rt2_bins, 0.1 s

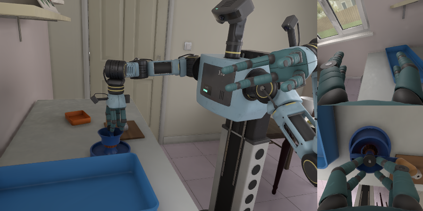R 517 -74 126, 0 0 -100, -2 -100 0, 24, tips 19 -21 131, 19 20 131, -19 18 131, -19 -18 131. L 413 439 423, 97 0 -22, -6 -96 -26, 112, tips 19 66 131, 19 -66 131, -19 -66 131, -19 66 131. Base. Camera 757 735 495, -44 -84 -31, -89 44 7

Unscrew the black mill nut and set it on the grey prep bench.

0 129 125 128 128 128 170 243 128 137 123 128 116 119 128 115 119 128 140 119 128 128 128 128 128 128 0 128 128 128 128 128 128 128 128 128 128 128 128 128 128 128
